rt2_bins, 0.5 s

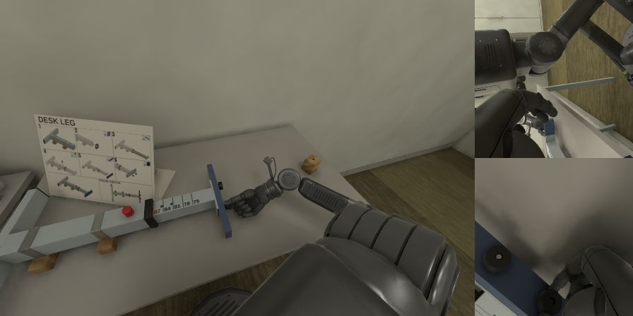R 328 -220 58, 32 95 2, 13 -3 -99, 13, tips 14 28 125, 15 67 126, 7 44 70, -10 42 62, -22 41 57. L 215 391 174, 49 -57 -66, 77 64 1, 81, tips 15 2 124, 23 -94 125, 6 -95 125, -10 -41 66, -22 -40 59. Base. Head -37 42. Camera 78 -50 579, 56 -45 -70, -61 -79 3

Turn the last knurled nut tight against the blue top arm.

0 128 128 128 128 128 128 209 118 123 129 137 134 129 128 128 128 128 128 128 128 128 128 128 128 128 128 128 128 38 128 128 128 128 128 128 128 128 128 128 128 128 128 128 128 128 128 128 128 128
